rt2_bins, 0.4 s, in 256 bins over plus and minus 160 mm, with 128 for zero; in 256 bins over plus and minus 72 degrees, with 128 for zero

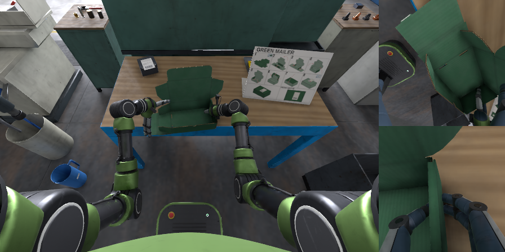R 674 -137 847, 58 8 -81, 11 -99 -3, 4, tips 0 -14 143, 12 7 145, -12 8 145. L 562 154 930, 14 -29 -95, 84 -47 27, 126, tips 0 103 127, 12 -102 128, -12 -101 129. Base. Head 0 58. Camera 103 0 1597, 53 0 -85, 0 -100 0

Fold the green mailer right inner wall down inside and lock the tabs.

0 117 129 128 128 128 123 255 128 128 128 128 128 128 128 128 128 128 84 120 171 129 109 0 128 128 128 128 128 128 128 128 128 128 128 128 128 128
